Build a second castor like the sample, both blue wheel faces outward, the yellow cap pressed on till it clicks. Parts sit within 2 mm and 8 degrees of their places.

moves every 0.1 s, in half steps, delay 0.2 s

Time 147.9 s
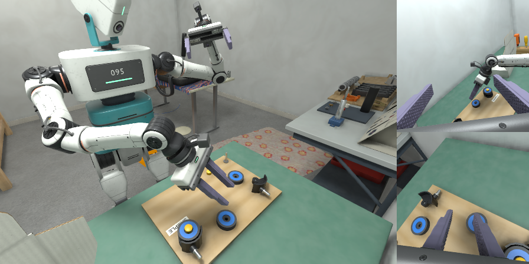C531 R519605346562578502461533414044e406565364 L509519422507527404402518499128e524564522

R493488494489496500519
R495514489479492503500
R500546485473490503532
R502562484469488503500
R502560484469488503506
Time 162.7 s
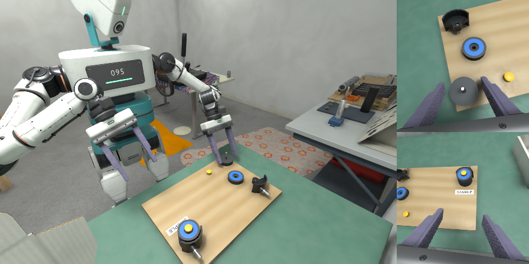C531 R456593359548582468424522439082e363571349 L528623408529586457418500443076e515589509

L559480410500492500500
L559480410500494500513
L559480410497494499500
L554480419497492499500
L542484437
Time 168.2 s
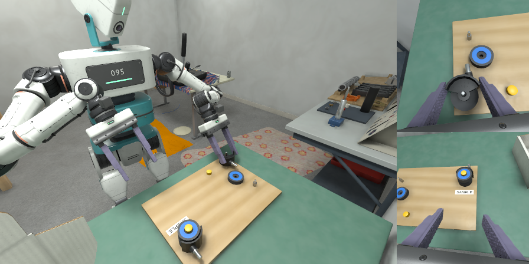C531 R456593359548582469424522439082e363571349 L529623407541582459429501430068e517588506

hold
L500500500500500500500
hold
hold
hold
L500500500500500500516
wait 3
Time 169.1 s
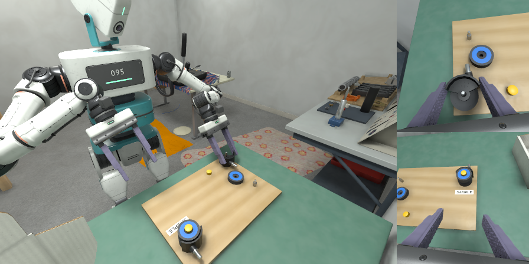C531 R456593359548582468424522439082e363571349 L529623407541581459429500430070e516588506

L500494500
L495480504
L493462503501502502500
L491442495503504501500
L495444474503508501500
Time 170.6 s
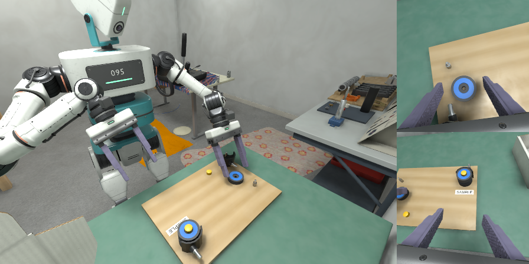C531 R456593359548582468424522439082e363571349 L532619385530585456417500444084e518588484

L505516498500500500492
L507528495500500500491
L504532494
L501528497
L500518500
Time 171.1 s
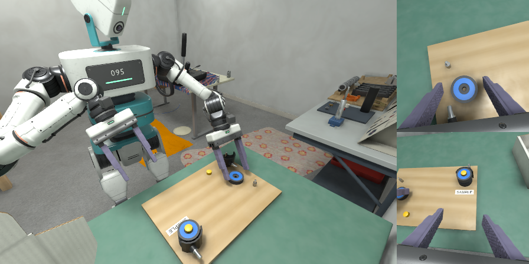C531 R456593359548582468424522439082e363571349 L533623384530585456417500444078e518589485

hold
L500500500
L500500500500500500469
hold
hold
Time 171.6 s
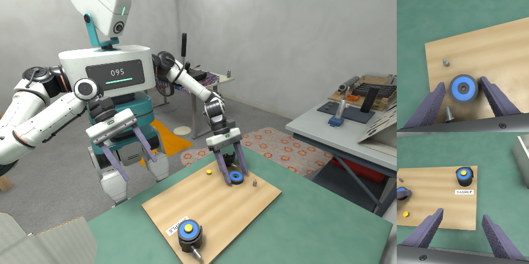C531 R456593359548582468424522439082e363571349 L533626384530584456417500444065e517590486

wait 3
L500480500
L501458502
L499434513500494500500
L497424528500490500500
L492436552501482502500
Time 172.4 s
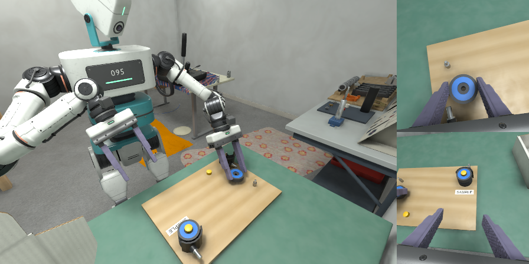C531 R456593359548582468424522439082e363571349 L533621384530584456417500444059e518589485

L491458568501476502500e517476529
L491492559500480500500e514480537
L494516540502490499500
L497518519
hold
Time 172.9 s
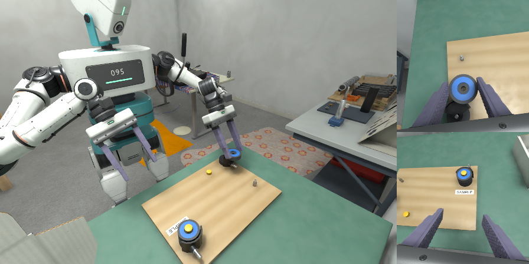C531 R456593359549582469424522439082e363571349 L531608397537584460427499431059e522583490

L500500500
hold
L499500503
L492500521
L485502540
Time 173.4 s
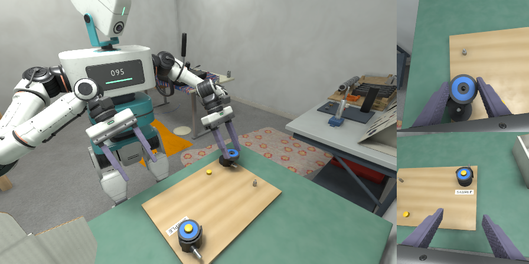C531 R456593359548582468424522439082e363571349 L531610399537585462428500431059e522583492

L482508548
L485512544
L490518526
L495524509
L500526500
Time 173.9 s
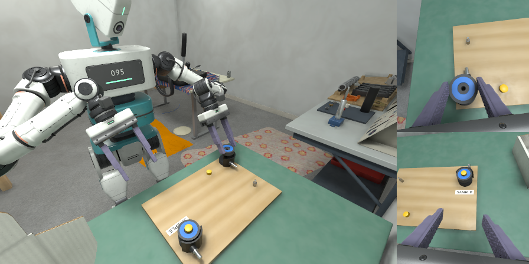C531 R456593359549582469424522439082e363571349 L527612410537584461428500431059e522582502

L500524500
L500520500
L500516500
L500508500
L500506500
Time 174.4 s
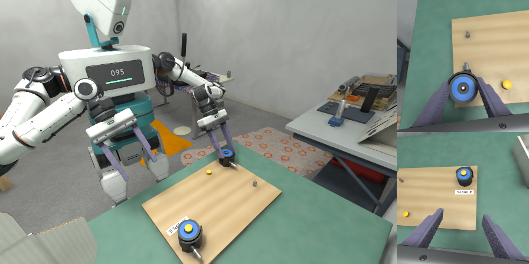C531 R456593359548582468424522439082e363571349 L527618410537585462428500431059e521583505

hold
hold
L500500500500500500500
hold
hold
hold
L502500499500500500515
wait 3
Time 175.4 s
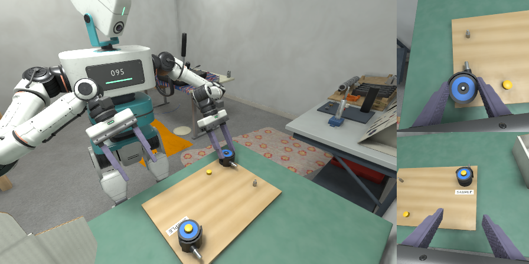C531 R456593359548582468424522439082e363571349 L527618410537584461428500431059e520583505

hold
hold
L496494500
L488478499501502502500
L475466487501506502483
L450470461501514502500
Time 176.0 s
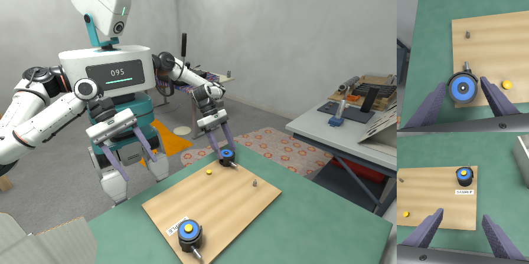C531 R456593359548582468424522439082e363571349 L526617410537584462428500431074e521583505

L432488436503518501471e498516418
L429512429503518501500e497510418
L438530440501516502482e491512440
L459540461
L478536481
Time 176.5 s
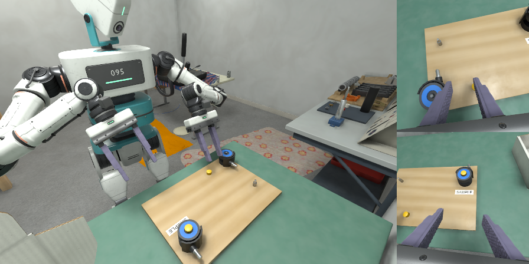C531 R456593359548582468424522439082e363571349 L511614396531586458419500441043e521585489

L490518493500502500500
hold
L500500500
hold
L502506499500500500493
L507516497
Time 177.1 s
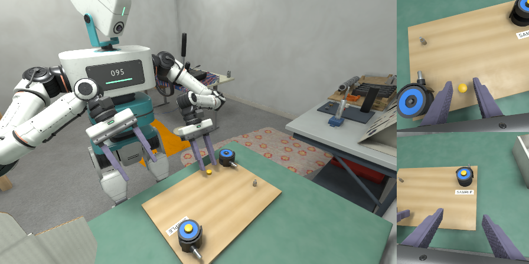C531 R456593359549582468424522439082e363571349 L507620392529586458417500444043e518588484

L511524495
L507526497
L502522499
L500512500
hold
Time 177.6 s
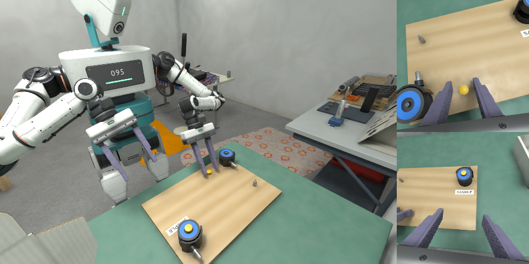C531 R456593359548582468424522439082e363571349 L508625391529586458417500443043e518589486

hold
L498500501498500501471
hold
hold
hold
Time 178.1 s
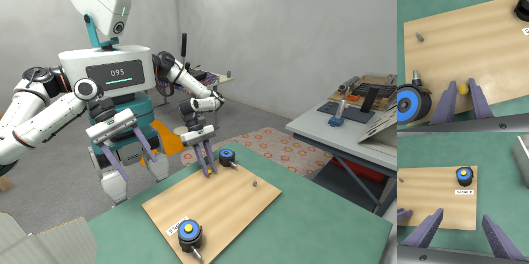C531 R456593359548582468424522439082e363571349 L508626391529585457417499444020e517590487

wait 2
L505478502
L514454507500498500500
L536440521503494501500
L556438537502492499500
L569444546500490500500
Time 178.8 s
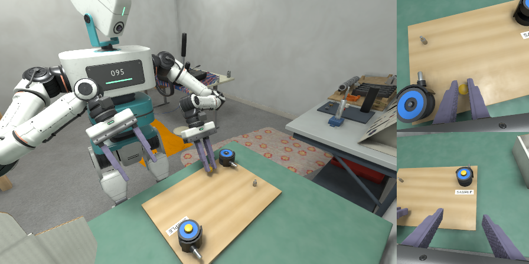C531 R456593359548582468424522439082e363571349 L510621392529585457418499443020e519588486

L571454547500490500500
L557482536500494500500
L539510524
L521514513500498500500
hold
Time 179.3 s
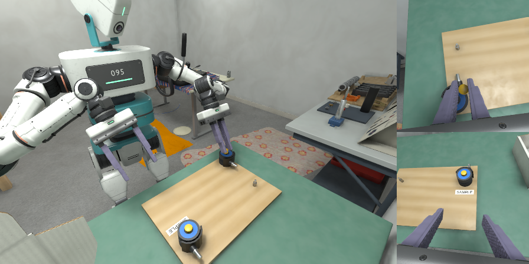C531 R456593359549582469424522439082e363571349 L526609403532586460422499437020e525578497

hold
hold
L496500511
L491500519
L490504522
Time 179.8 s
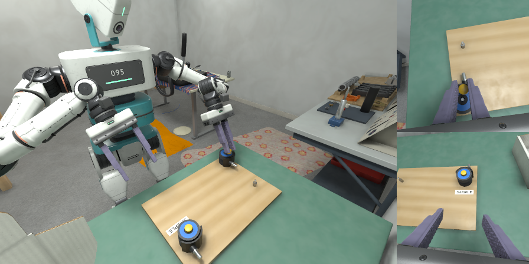C531 R456593359548582468424522439082e363571349 L529610405532586460423499436020e525578500

L493510518
L497518512
L500522504
L500518500
L500512500
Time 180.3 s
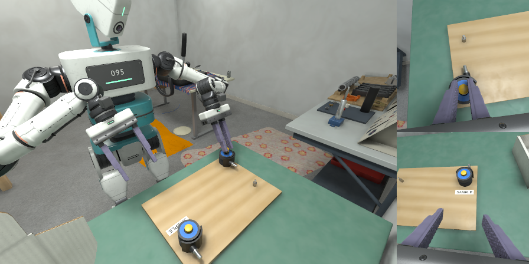C531 R456593359549582469424522439082e363571349 L527613409532586460423499436020e524576506

hold
L500502500
hold
hold
L500502500500500500510
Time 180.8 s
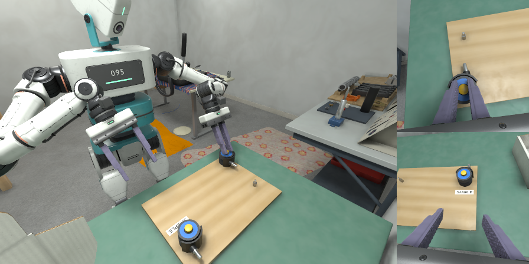C531 R456593359549582468424522439082e363571349 L527615409532586460423499436020e524577507

hold
hold
hold
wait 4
L500494500
L502482499
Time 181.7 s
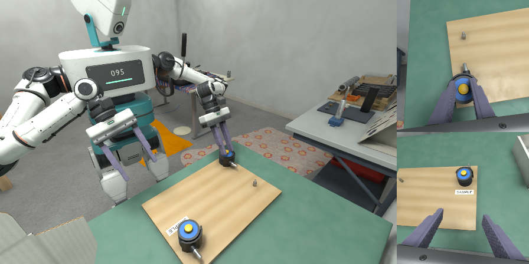C531 R456593359548582468424522439082e363572349 L527616409532586460423499436030e524577507

L504478498500500500470
hold
hold
hold
hold
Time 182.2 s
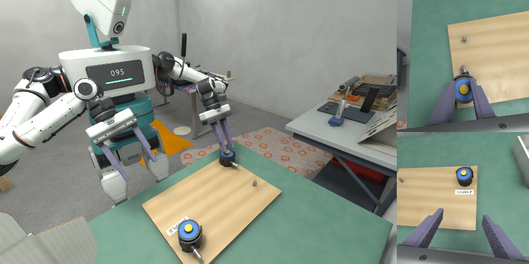C531 R456593359548582468424522439082e363571349 L527612409532586460423499436024e524576506

hold
L500504500
L498510501
L498518501
L497524503
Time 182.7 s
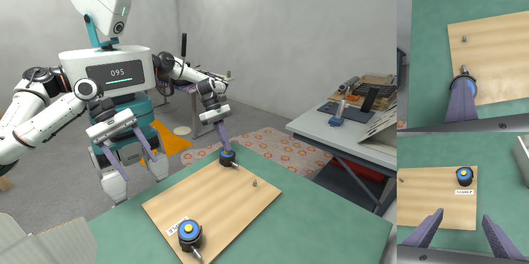C531 R456593359548582468424522439082e363571349 L527613409532586460423499436000e524576506

L497534503
L495544504
L496546506
L496546506
hold
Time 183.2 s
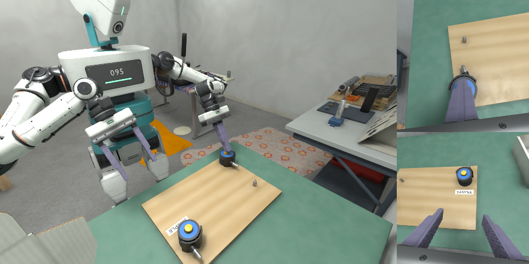C531 R455593359549581468424522439082e363571349 L527613409535584457423499436000e524577508

hold
L497522503
L497494503510500507519
L491454509
L482412519501500502540
L472402535500500500540
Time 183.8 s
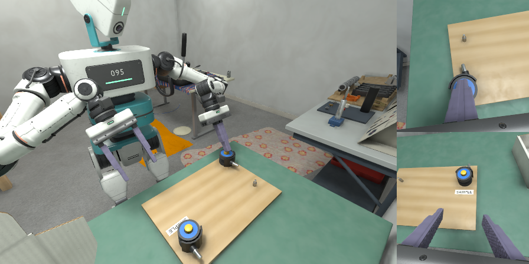C531 R456593359548582468424522439082e363572349 L527613410533585460423500436000e524577506

L469412542500500500540e518454501
L473430538500500500540e517448508
L479450527500500500540e513454505
L487474515503500501540e510474502
L495492504501500502540
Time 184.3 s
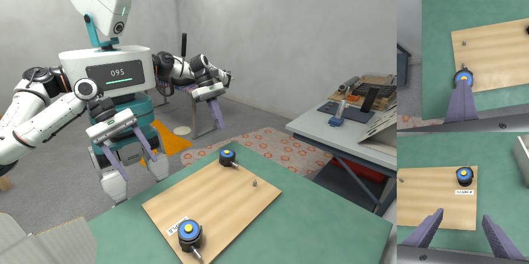C531 R456593359549582469424522439082e363571349 L520590418533585459423499436006e529566505

L500500500500500500524
hold
hold
hold
hold
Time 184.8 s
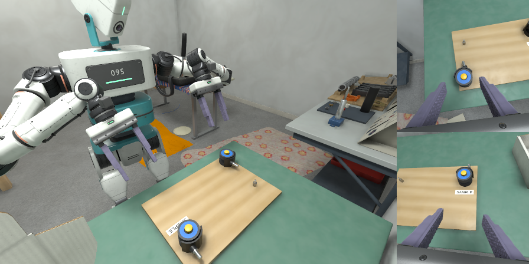C531 R456593359548582468424522439082e363571349 L519587420533586460423500436070e530563506

hold
hold
hold
hold
hold
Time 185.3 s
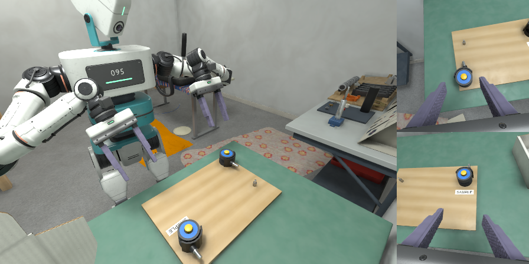C531 R456593359548582468424522439082e363571349 L519587420533586460423500436070e530563505

hold
hold
hold
hold
hold
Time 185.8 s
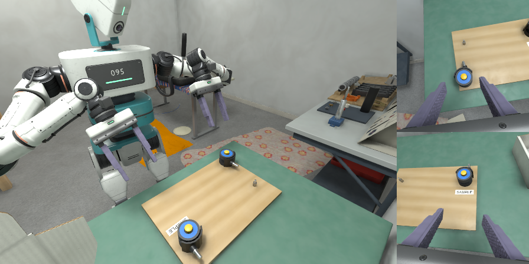C531 R456593359548582468424522439082e363571349 L519587420533586460423500436070e530563505

done
